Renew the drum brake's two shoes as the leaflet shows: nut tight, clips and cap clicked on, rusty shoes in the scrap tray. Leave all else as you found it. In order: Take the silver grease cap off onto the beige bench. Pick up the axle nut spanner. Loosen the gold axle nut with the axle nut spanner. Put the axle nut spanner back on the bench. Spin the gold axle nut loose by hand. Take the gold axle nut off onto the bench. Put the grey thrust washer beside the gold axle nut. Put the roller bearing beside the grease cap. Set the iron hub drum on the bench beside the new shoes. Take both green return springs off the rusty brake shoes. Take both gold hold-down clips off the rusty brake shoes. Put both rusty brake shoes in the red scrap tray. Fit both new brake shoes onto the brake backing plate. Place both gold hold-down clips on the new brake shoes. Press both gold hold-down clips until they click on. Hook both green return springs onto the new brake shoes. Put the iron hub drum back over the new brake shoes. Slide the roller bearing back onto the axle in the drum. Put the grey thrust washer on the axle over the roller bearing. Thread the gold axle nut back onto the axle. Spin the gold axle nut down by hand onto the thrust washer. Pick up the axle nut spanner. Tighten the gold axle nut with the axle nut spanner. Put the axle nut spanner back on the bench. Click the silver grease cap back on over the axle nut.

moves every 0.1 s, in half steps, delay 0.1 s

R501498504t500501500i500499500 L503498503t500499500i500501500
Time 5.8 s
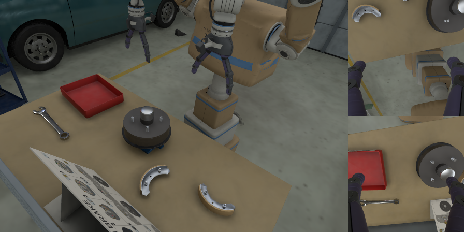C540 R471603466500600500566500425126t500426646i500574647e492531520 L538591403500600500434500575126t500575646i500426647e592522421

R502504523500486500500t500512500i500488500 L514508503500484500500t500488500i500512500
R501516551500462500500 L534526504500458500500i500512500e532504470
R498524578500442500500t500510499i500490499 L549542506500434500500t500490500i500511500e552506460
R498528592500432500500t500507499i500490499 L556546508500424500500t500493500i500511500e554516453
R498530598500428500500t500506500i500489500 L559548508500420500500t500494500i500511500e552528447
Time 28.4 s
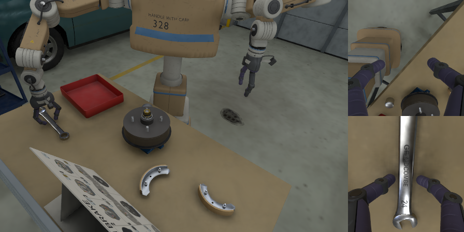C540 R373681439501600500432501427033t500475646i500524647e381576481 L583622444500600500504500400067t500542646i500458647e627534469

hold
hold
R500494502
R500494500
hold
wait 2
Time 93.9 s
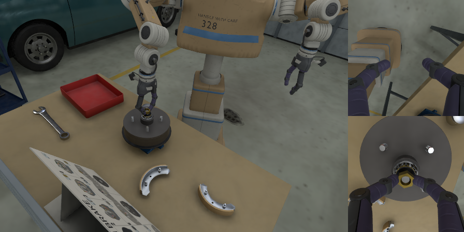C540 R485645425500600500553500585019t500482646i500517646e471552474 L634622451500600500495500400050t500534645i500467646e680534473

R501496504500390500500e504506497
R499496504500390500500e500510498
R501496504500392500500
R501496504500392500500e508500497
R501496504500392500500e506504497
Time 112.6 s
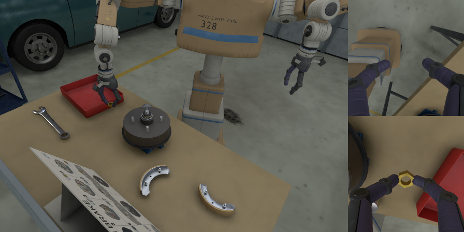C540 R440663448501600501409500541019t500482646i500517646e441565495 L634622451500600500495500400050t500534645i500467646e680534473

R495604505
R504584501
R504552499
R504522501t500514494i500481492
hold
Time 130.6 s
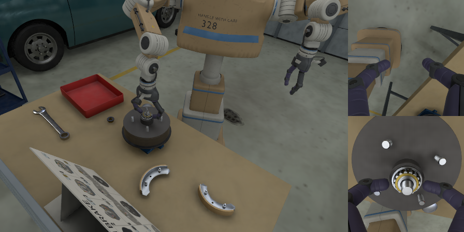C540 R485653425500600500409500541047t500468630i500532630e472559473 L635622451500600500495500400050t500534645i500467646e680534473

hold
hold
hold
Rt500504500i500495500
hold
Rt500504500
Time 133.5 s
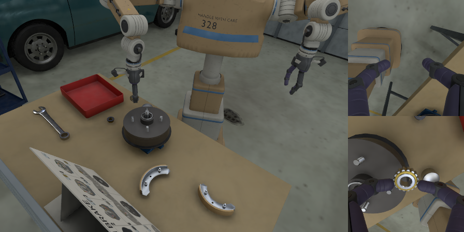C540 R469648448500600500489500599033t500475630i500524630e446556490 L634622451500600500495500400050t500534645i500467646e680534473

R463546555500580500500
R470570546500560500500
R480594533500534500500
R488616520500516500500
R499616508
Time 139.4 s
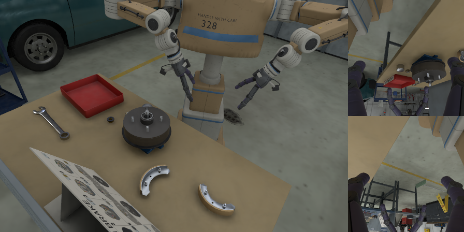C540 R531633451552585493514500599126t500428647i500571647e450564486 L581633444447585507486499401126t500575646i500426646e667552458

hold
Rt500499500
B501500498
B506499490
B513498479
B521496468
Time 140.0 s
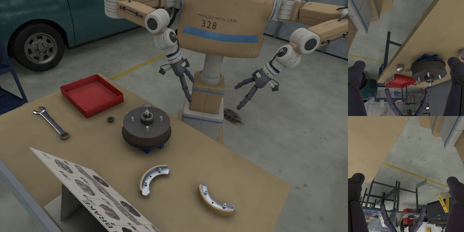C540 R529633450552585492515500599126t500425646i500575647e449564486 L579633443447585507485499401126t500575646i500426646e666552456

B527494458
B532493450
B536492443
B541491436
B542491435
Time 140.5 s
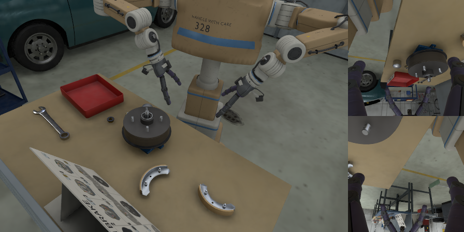C540 R509633443550585483532500595126t500425646i500575647e437564492 L557633427449585517468499405126t500575646i500426646e646553428

B542490434
B541490435
B539491439
B537492442
B532493450
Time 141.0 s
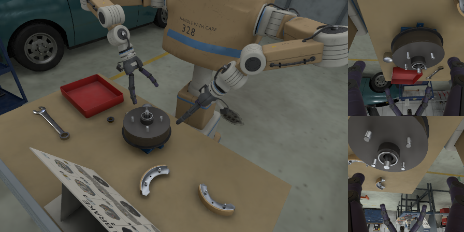C540 R480633439545585472552500585126t500425646i500575647e421564503 L523633412455585528448500415126t500575646i500426646e610552393

B527494458
B520496469
L502496503500500500500 B513498480
hold
hold
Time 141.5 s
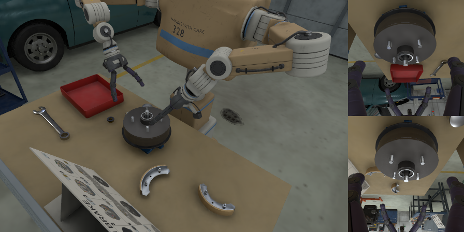C540 R465633440542585467562500578126t500425646i500575647e413564512 L504633408458585533438500422126t500575646i500426646e586552377

hold
R508532501 L499532508 B500500500
R513570500 L496570514
R510604500 L497604512
R506618501 L499618508
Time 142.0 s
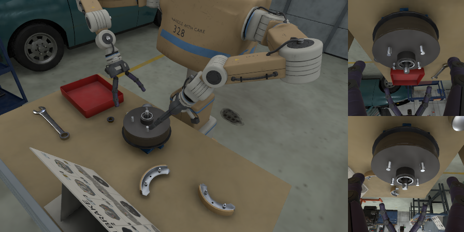C540 R466643440542585468562499578126t500425646i500575647e414568511 L504642410459585533438500422126t500575646i500426646e583557376

R507612502 L499614506
R512594499 L495594509e472562509
R515560490 L488560514e470540511
R523532484 L479532519e467522510
R523508484 L479510519e473510508
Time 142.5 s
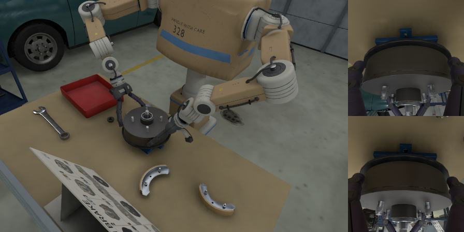C540 R469666438542585468562499579126t500425646i500574647e418584507 L502666412459585533437500422126t500575646i500426646e576573378

R521500488 L482502516e478508507
R517496492 L490496513
Rt500505502i500496502 Lt500496501i500503501
R510494497i500494502 L496494508t500495502i500505502
Rt500507503i500492503 Lt500494502i500506502
R510494497t500513505i500484505 Lt500488504i500515505
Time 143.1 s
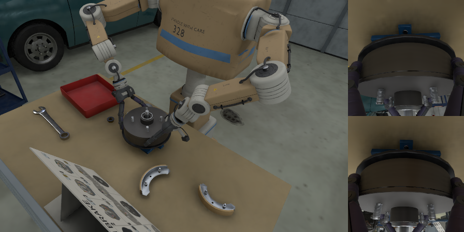C540 R471667436541585468563500578126t500421644i500579645e420585504 L499667414459585532438500421126t500579644i500422645e573575379

R513494494t500527508i500462509 L492494509t500474507i500537508
R518494491t500542508i500439506 L487494513t500459508i500560505
R523494487t500548507i500431503 L484494518t500453507i500569502
R526494485 L480494520
R528494483 L479494522
hold
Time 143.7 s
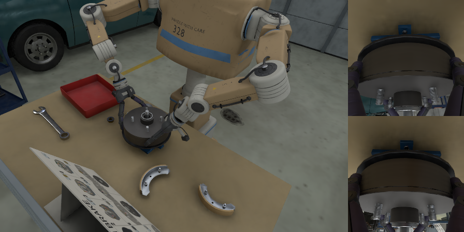C540 R471667436540586468563500578126t500423645i500578645e420585503 L499667414460586531438500421126t500576645i500423645e572575379

hold
R529494482 L477494523
hold
R528494483 L479494522
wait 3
R529490485 L479490522
R529484485 L479484522
R528472483 L479474522
R528458483 L479460522
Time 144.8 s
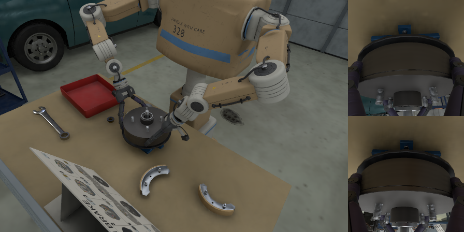C540 R471667436539586468563500578126t500423645i500577645e420585503 L499667414460586531438500421126t500576645i500424645e572574379

R529440482 L477440523
R529424482 L477424523
R529418482 L476418524
R529418482 L476418521
R528416481 L476418521
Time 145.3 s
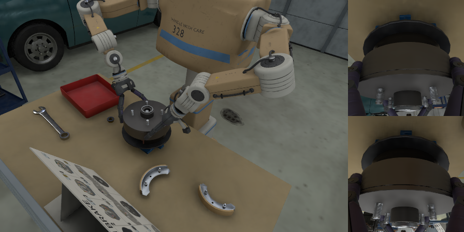C540 R471655436539587469563499578126t500423645i500578645e418578503 L500655414461587531438500421126t500576645i500424645e574566378

R526418482 L475418520
R525418483 L475418520
R525420483 L475418520
R526426482 L475426520
R528436483 L478436520
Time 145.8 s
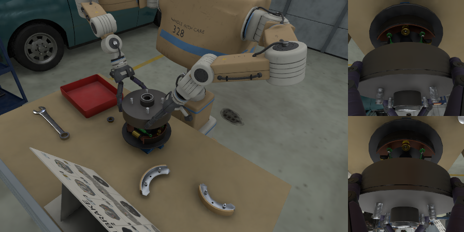C540 R471641436539587469563499578126t500423645i500578645e417571504 L499641414461587531438500421126t500576645i500424645e576559377

R526450485 L478452520
R525464483
L476474521
R525478483
hold
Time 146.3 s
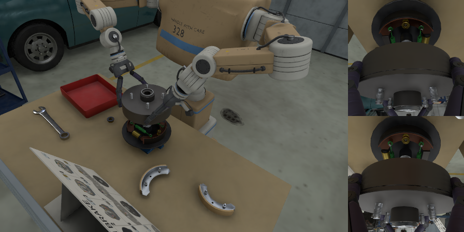C540 R471637436539587469563499578126t500423645i500578645e416567504 L499637414461587531438501421126t500576645i500424645e577556377

L478478520 B500503504
B499511515
B498524530
B496536546
B494545559
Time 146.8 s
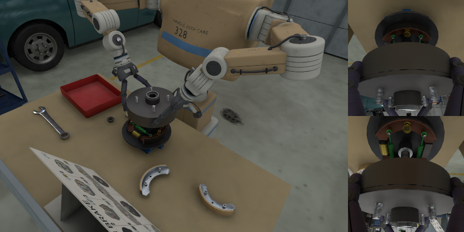C540 R482637427542586472557499582126t500423645i500577645e424567489 L512637407459587528444501417126t500576645i500424645e594555376

B492553569
B492556573
B492557573
B493554570
B493550564
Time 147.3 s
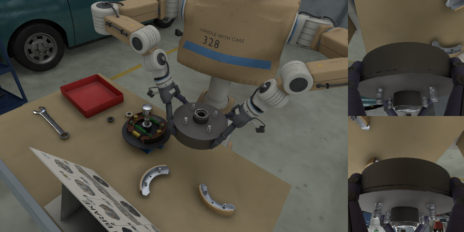C540 R523637404547587483537499593126t500423645i500577645e447567456 L557637391453587518465501406126t500576645i500424645e636555378

B495539551
B497528537
B498516521
hold
hold
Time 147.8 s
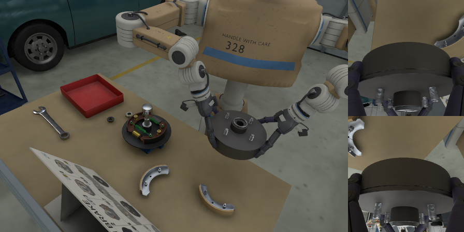C540 R550637394549587489523499597126t500423645i500577645e470567432 L585637386451586512478501402126t500576645i500424645e669555386

hold
hold
hold
hold
hold
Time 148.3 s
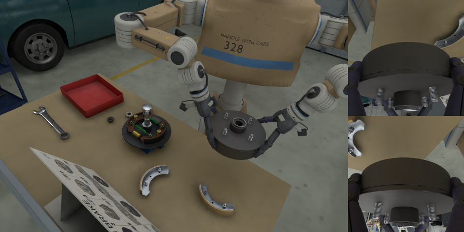C540 R550637394549587489524499597126t500423645i500577645e471567432 L585637386451587512478501402126t500576645i500424645e670556387

hold
R528480496 L467480509
R527492494 L467492508
R525506492 L464506506
R525524492 L464524504
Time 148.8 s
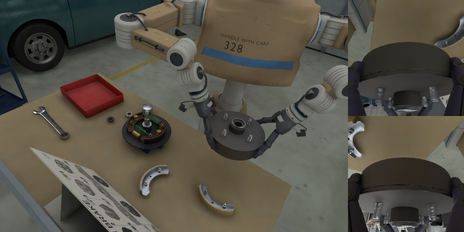C540 R549639394549587489524499597126t500423645i500578645e471568432 L584639386451587512478501402126t500576645i500424645e670556386

R524536490 L462536505
R527544492 L463544507
R527544492 L463544507
R529542493 L464542506
R531542493 L465542508
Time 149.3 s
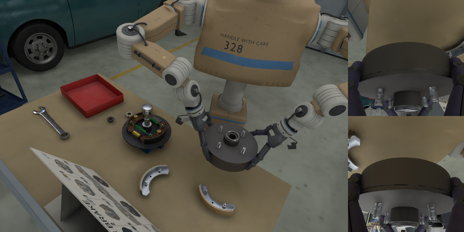C540 R547656393549587489524499597126t500423645i500577645e472579433 L582656385451587512478501402126t500576645i500424645e665568385

R534544494 L467544510
R536542494 L467542510
R535544492 L465542508
R535540492 L465540508
R536530494 L465530508
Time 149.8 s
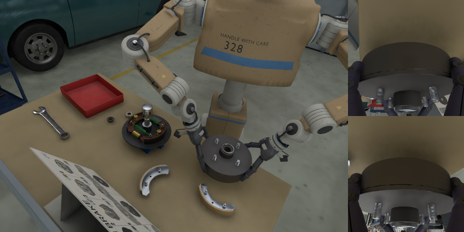C540 R547673393548587490524499597126t500423645i500578645e476589434 L582673385452587512478501402126t500576645i500424645e662580386

R537518493 L465518510
R537508493 L465508510
R537500493 L465502510
R537492492 L463494508
R537494493 L463492510
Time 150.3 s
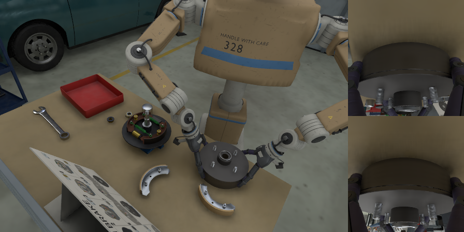C540 R548680393548587488524500597126t500423645i500578645e478593434 L582680385451587511478500402126t500576645i500424645e660585388

L463494510
hold
L463492510
hold
R534492494t500532507i500451507 L465492510t500468507i500549507
R526490496t500509503i500486505 L473488508t500491503i500514505
R516488498t500499500i500499500 L483486506t500501500i500499500
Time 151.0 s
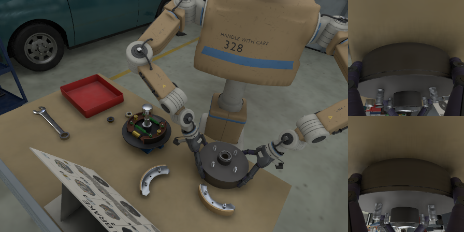C540 R548680393549586488524500597126t500423645i500579644e478593435 L582680385450586511478500402126t500577645i500423645e660585388

R504486501t500500501i500499500 L495486503
R489484505t500502501i500498501 L510484500i500502501
R477480509 L524482499
R474464510i500497502 L528468498t500497501
R485426507t500501500i500497501 L518432498i500502501
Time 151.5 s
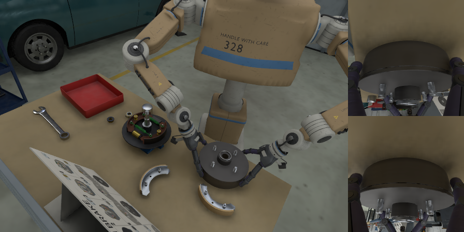C540 R545677394551585488523500597126t500423645i500579644e475592436 L585677385448585512477499403126t500578645i500422645e664584388

R501390504t500501500i500497501 L503396495t500498500i500503501
R527378510501498504500t500502500i500497501 L480378494501500496500t500499500
R549378518501498506500t500501501 L461376490500502492500t500499501i500502501e462414484
R567380524502498508500t500501501e517460474 L444376486500502490500e437410486
R573386524504498509500i500499501e552426447 L435384484498502490500e426416492
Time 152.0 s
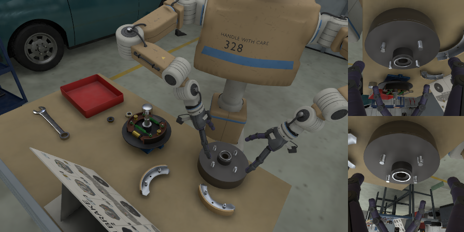C540 R552647397549586488522501597126t500425646i500575646e472577433 L579648382452587511477500403126t500575646i500425646e663564385

R571400523504498509500e563414443 L437396486498500490500
R560418519504498509500 L450414489498500492500i500501500
R536450514 L470448496
R514480507
R502494502500500500500 L498496502
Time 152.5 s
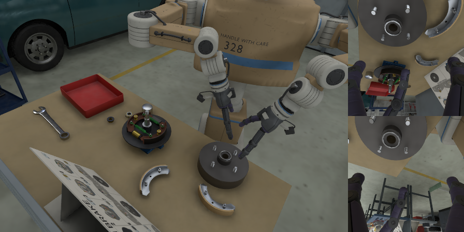C540 R563631400544589490522500598126t500425646i500574647e482563424 L569631379456589510477500403126t500575646i500426646e651552385

hold
hold
R501498504 B500499499
B500493491
B501483477
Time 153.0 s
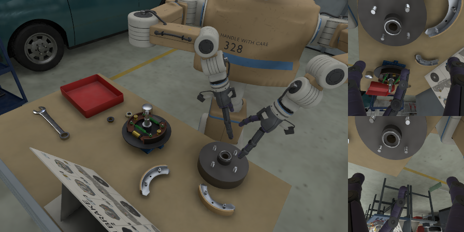C540 R563631400544589490522500598126t500425646i500574647e482563424 L568631379456589510477500403126t500575646i500426646e651552385

B501471461
L491498504 B501460447
B501451436
B500446428
B500444426
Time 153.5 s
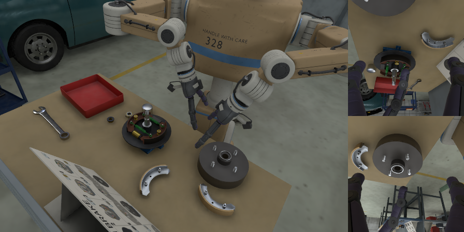C540 R532631410542589483538500592126t500425646i500574647e459563445 L533631388459589518461500408126t500575646i500426646e620552381

L507496501500500500500 B500443425
B500447430
L499498503 B500456441
B501465453
B501475467
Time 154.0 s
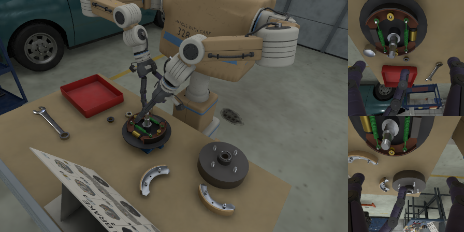C540 R492631433537589473559500581126t500425646i500574647e430563484 L488631411465590527440500420126t500575646i500426646e570552383

B500487484
hold
hold
hold
hold
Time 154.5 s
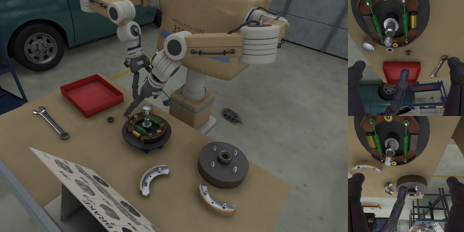C540 R486631437535589472563500578126t500425646i500574647e424563494 L482631416465589529436500423126t500575646i500426646e558552385

R497488505t500503500i500496500 L500474503t500496500i500504500 B500500500
R495488507501500502500t500512500i500488500 L503458500t500488500i500513500
R489534509i500489500 L512488496i500512500
R486592511503500503500t500510499i500490499 L520544489499498498500t500490499i500511500
R486614511t500507500i500489500 L525586483497498497500t500493500i500512500
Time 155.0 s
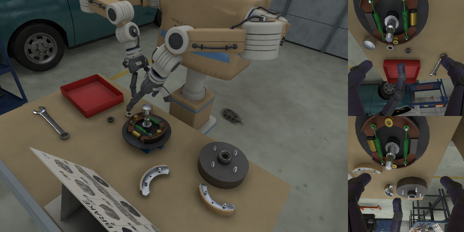C540 R484639439534590473562500578107t500438646i500561647e423568496 L483631415466590528437500423105t500562646i500440647e559552384

R488600510503500503500t500506500i500489500 L525602483497498497500t500494500i500512500
R492560506500500503500t500505500i500488500 L524596485t500494500i500512500
Rt500506500i500489500 L521580488497498500500t500494500i500512500
R501500504t500507500i500489500 L515546493t500493500i500512500
Rt500508500i500488500 Lt500492500i500512500
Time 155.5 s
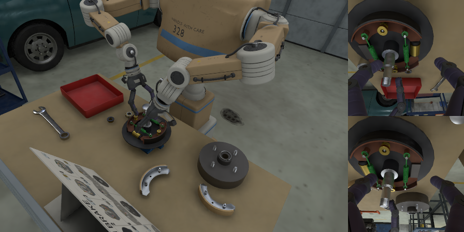C540 R482653440533590473562500578082t500447646i500546647e423577497 L488652411467591527438500422079t500553646i500457647e560564383

Rt500508500i500488500 Lt500491500i500512500
Rt500508500i500488500 Lt500491500i500512500
Rt500508500i500488500 Lt500492500i500512500
Rt500508500i500488500 Lt500489500i500512500
Rt500512500i500488500 L500496503t500488500i500505500
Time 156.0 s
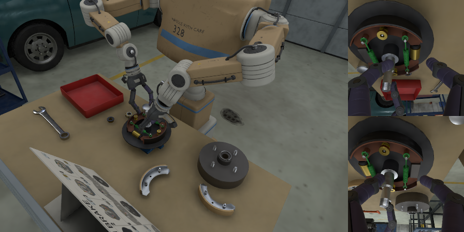C540 R482653440533590473562500578048t500461646i500526647e423577497 L488652411467591526438500422044t500537646i500476647e561565383

Rt500512500i500494500 L498496501t500488500i500506500
Rt500512500i500495500 Lt500487500
Rt500513500 Lt500496499i500506499
Rt500508498i500486496 Lt500486495i500522491
Rt500504500i500499500 Lt500495499i500506498
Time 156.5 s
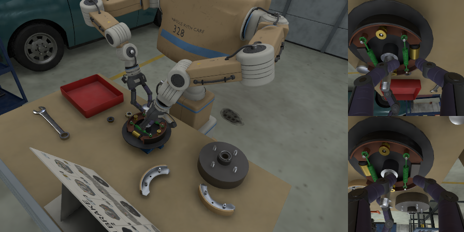C540 R482653440533590473562500578019t500480646i500515646e423577497 L488652411467591526438500422016t500521645i500488645e560565383

R507512497t500502500 L498514507t500488497i500512495
R518538488500498500500 L489540514500498500500t500502502i500488504
R524554485 L483556517i500489504
R521550485i500501500 L484550515e471534518
R514532491 L489530512t500502501e480520514
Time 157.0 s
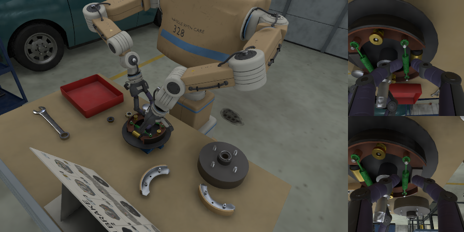C540 R485662437534591474562500579018t500482646i500517647e427583494 L484662413467591526438500421016t500517645i500484646e556571386

L496512508e488510507
Le497502503
hold
hold
R501498502t500505500i500495500 Lt500495500i500505500
hold
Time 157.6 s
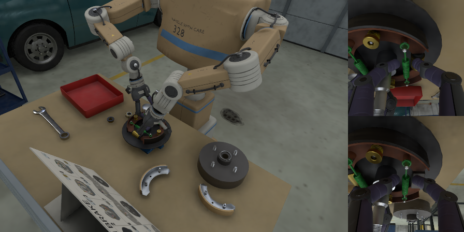C540 R486664436533591474562500579018t500482646i500517647e428584493 L484664414467591526438500421018t500517646i500483647e555572386

Rt500505500i500495500 Lt500495500i500505500
Rt500505500i500495500 Lt500495500i500505500
Rt500505498i500492497 Lt500495498i500508497
Rt500517491i500474486 Lt500483491i500526486
Rt500528482i500459471 Lt500472482i500541471
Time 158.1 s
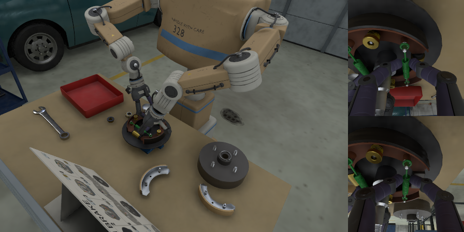C540 R486664437533590474562500579008t500488646i500513647e428584493 L484664414467591526438500421008t500512646i500487647e555572386

Rt500529482i500458470 Lt500469480i500544467
Rt500522487i500465478 Li500544467
Rt500516492i500473485
Rt500512494i500478489
Rt500513494
hold
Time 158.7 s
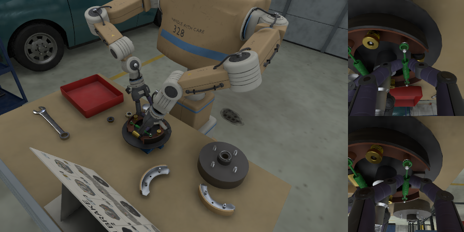C540 R486664436533590474562500579006t500489645i500511646e428584493 L484664414467591526438500421004t500510645i500489646e555572386

R500476503 L503476500
R497438505 L506436498
R476424522e473446517 L529422479
R441440551t500515492i500476487 L566438451
R411468559503506500500t500519491i500471484 L597470445500506500500
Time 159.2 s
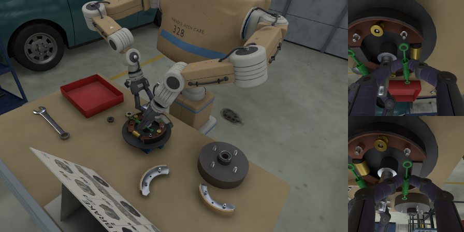C540 R484654438533590473562501579006t500489645i500511646e425578495 L486654412466591526438499421004t500510645i500489646e558566384

R399490546504514502500t500522488i500467480 L613496462500518497500
R400506514505530503500t500525486i500463476 L618514499500536497500
R410516475507550505500t500524487i500464477 L612524543499552498500e548496489
R417522446507566505500t500518491i500472484 L604538568499560498500
R422522432504570505500t500515493i500476487 L592556572502558499500
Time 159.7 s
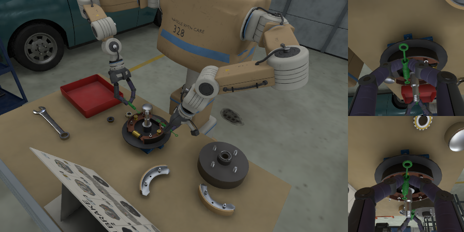C540 R458653443524592469580499560005t500489645i500511646e417575509 L515654410475591533420499441004t500510645i500489646e580562377

R422524429500572503500t500518491i500472484 L568582555504544499500
R422522429497570503500t500522488i500467480 L537606529503522500500
R427526433493568501500t500525486i500464476 L513606510
R434536438490566500500t500527483i500460471 L505584503
R452560454490550500500t500530481i500457467 L501546502
